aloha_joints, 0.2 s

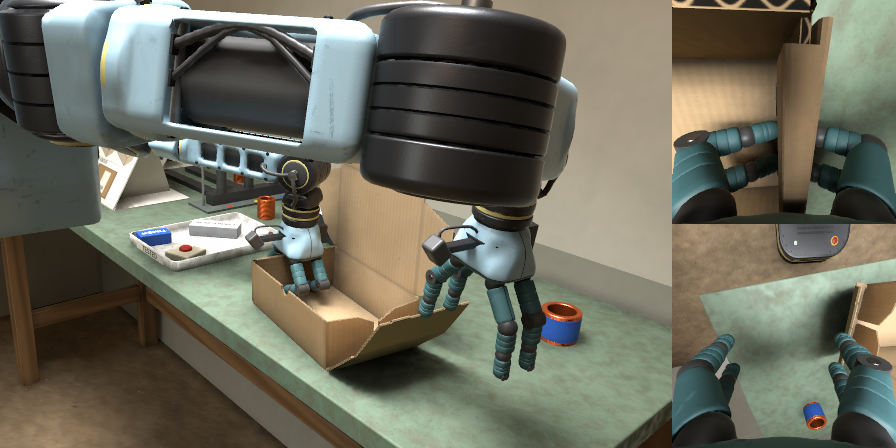R joints 94 71 -105 108 93 -74 -50, 445 -301 128, 1 12 -99, 6 99 12, 104, tips 18 -60 131, 19 60 132, -19 60 131, -19 -60 131. L joints 54 25 -75 84 -124 89 143, 472 108 -1, 0 8 -100, 7 99 8, 5, tips 19 10 107, 19 -11 105, -19 -11 105, -19 10 104. Torso joints 760. Base. Camera -54 -715 454, 56 76 -32, 81 -58 4
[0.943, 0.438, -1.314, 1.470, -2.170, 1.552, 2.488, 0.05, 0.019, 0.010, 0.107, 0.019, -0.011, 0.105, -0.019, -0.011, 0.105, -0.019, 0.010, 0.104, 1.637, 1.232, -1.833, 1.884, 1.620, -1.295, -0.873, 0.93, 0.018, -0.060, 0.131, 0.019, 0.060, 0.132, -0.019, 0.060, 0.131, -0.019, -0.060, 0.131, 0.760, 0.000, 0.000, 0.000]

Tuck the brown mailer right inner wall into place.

[0.942, 0.433, -1.316, 1.463, -2.170, 1.551, 2.485, 0.02, 0.019, 0.009, 0.107, 0.019, -0.010, 0.105, -0.019, -0.010, 0.105, -0.019, 0.006, 0.102, 1.590, 1.214, -1.904, 1.846, 1.627, -1.152, -0.910, 0.75, 0.018, -0.048, 0.131, 0.019, 0.049, 0.132, -0.019, 0.049, 0.131, -0.019, -0.049, 0.131, 0.758, 0.000, 0.000, 0.000]
